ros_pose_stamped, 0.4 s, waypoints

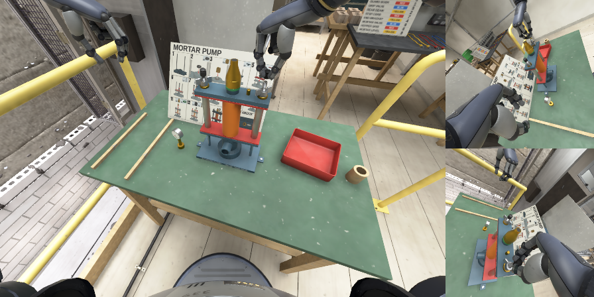R 499 -100 1084, 0 1 -100, 74 67 1, 5, tips 14 35 124, 23 53 125, 6 58 125, -10 43 56, -22 41 51. L 561 278 1091, 0 0 -100, -34 94 0, 31, tips 15 -24 124, 24 -70 125, 7 -70 125, -10 -40 66, -21 -39 60. Base. Camera 127 0 1262, 64 0 -77, 0 -100 0
right_pose: {position: {x: 0.4988, y: -0.1003, z: 1.0842}, orientation: {x: -0.407, y: -0.914, z: -0.003, w: 0.001}}
right_gripper: {position: 0.0053}
right_thumb: {thumb_x: 0.0145, thumb_y: 0.0353, thumb_z: 0.1240}
right_index: {index_x: 0.0232, index_y: 0.0530, index_z: 0.1253}
right_middle: {middle_x: 0.0060, middle_y: 0.0583, middle_z: 0.1254}
right_ring: {ring_x: -0.0100, ring_y: 0.0431, ring_z: 0.0556}
right_little: {little_x: -0.0217, little_y: 0.0413, little_z: 0.0508}
left_pose: {position: {x: 0.5613, y: 0.2782, z: 1.0912}, orientation: {x: 0.170, y: -0.985, z: 0.002, w: 0.000}}
left_gripper: {position: 0.0314}
left_thumb: {thumb_x: 0.0155, thumb_y: -0.0238, thumb_z: 0.1243}
left_index: {index_x: 0.0235, index_y: -0.0703, index_z: 0.1254}
left_middle: {middle_x: 0.0068, middle_y: -0.0702, middle_z: 0.1251}
left_ring: {ring_x: -0.0098, ring_y: -0.0403, ring_z: 0.0660}
left_little: {little_x: -0.0212, little_y: -0.0388, little_z: 0.0598}
base: {forward: 0.0000, left: 0.0000, turn_left: 0.000}

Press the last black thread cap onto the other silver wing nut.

right_pose: {position: {x: 0.4991, y: -0.0990, z: 1.0737}, orientation: {x: -0.407, y: -0.913, z: -0.004, w: 0.001}}
right_gripper: {position: 0.0000}
right_thumb: {thumb_x: 0.0152, thumb_y: 0.0543, thumb_z: 0.1170}
right_index: {index_x: 0.0223, index_y: 0.0460, index_z: 0.1223}
right_middle: {middle_x: 0.0053, middle_y: 0.0469, middle_z: 0.1199}
right_ring: {ring_x: -0.0102, ring_y: 0.0434, ring_z: 0.0554}
right_little: {little_x: -0.0213, little_y: 0.0413, little_z: 0.0507}
left_pose: {position: {x: 0.5614, y: 0.2780, z: 1.0912}, orientation: {x: 0.170, y: -0.985, z: 0.002, w: 0.000}}
left_thumb: {thumb_x: 0.0156, thumb_y: -0.0238, thumb_z: 0.1243}
left_middle: {middle_x: 0.0067, middle_y: -0.0708, middle_z: 0.1254}
left_ring: {ring_x: -0.0099, ring_y: -0.0403, ring_z: 0.0656}
left_little: {little_x: -0.0209, little_y: -0.0387, little_z: 0.0599}
base: {forward: -0.0001, left: 0.0000, turn_left: 0.000}
